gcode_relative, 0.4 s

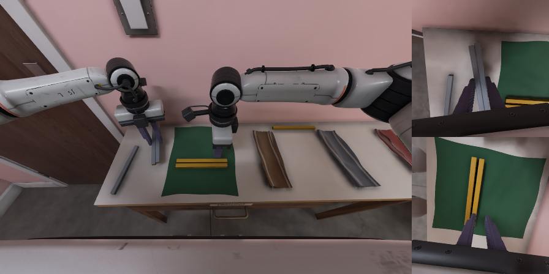R 409 -40 854, 4 0 -100, 100 1 4, 24. L 458 194 849, 0 0 -100, 22 -98 0, 27. Base. Head 0 52. Camera 145 0 1272, 61 0 -79, 0 -100 0

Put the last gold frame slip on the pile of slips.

T1 G91 G1 X25.6 Y-73.2 Z3.3 A-0.1 B-3.3 C0.0 S24.2
T2 G91 G1 X-13.4 Y-26.0 Z3.6 A0.2 B-0.2 C14.3 S22.3
